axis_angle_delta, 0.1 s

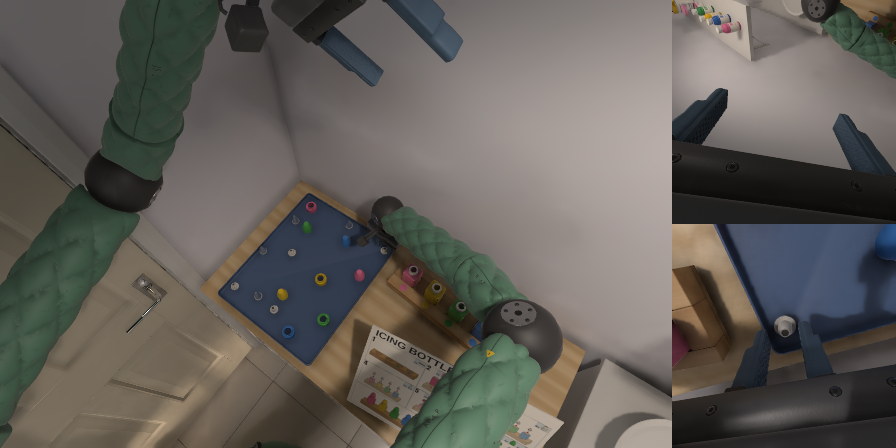R 884 -260 49, 0 0 -100, 48 88 0, 30. L 659 -282 913, 0 -75 -67, 42 61 -68, 110. Base. Camera 335 -315 1169, 46 17 -87, 25 -97 -6

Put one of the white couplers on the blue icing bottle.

right position: 0.1 0.0 -1.5; rotation: -0.93 -0.06 -0.37 0.1
left position: 0.0 0.0 0.0
base: 0.0 0.0 0.0
